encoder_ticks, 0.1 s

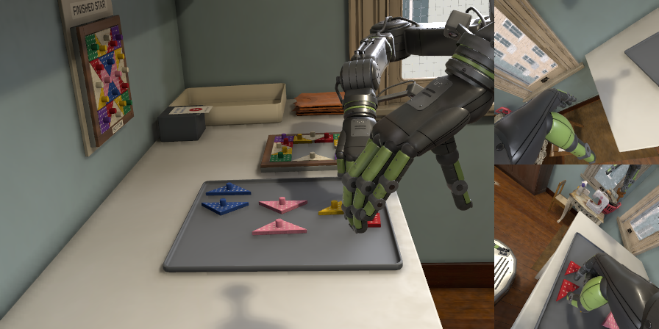R joints 84 56 -92 119 91 -49 -12, 403 -118 802, 0 0 -100, 31 95 0, 14, tips 15 27 125, 15 67 125, 6 43 74, -10 40 66, -21 40 59. L joints 69 59 -38 108 65 -97 35, 498 317 971, 0 0 -100, -100 0 0, 96, tips 15 12 123, 21 -106 124, 4 -106 125, -13 -107 122, -28 -104 102. Torso joints 287. Base. Camera 709 846 1223, -8 -94 -33, -99 11 -8
3005,2688,999,3397,3081,1491,1912,14,15,27,125,15,67,125,6,43,74,-10,40,66,-21,40,59,2832,2717,1620,3282,2785,948,2448,96,15,12,123,21,-106,124,4,-106,125,-13,-107,122,-28,-104,102,287,0,0,2048

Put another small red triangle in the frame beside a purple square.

2997,2689,996,3396,3074,1497,1910,9,15,32,125,15,63,125,6,44,74,-10,40,66,-21,39,59,2832,2717,1620,3282,2785,948,2448,96,15,12,123,21,-106,124,4,-106,125,-13,-107,122,-28,-104,102,287,0,0,2048
